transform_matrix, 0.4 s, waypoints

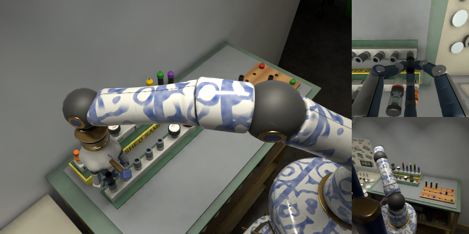R 499 420 122, 1 1 -100, 41 91 1, 11, tips 0 -14 146, 12 6 146, -11 7 146. Base. Camera 123 523 770, 48 -42 -77, -66 -75 -1
matrix: -0.910 0.415 0.008 0.499 0.415 0.910 0.008 0.420 -0.004 0.011 -1.000 0.122; gripper: 0.011; thumb: 0.000 -0.014 0.146; index: 0.012 0.006 0.146; middle: -0.011 0.007 0.146
base: 0.000 0.000 0.000

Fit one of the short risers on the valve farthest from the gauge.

matrix: -0.910 0.415 0.009 0.499 0.415 0.910 0.008 0.421 -0.004 0.011 -1.000 0.106; gripper: 0.000; thumb: 0.000 0.000 0.139; index: -0.005 -0.005 0.135; middle: 0.006 -0.003 0.135
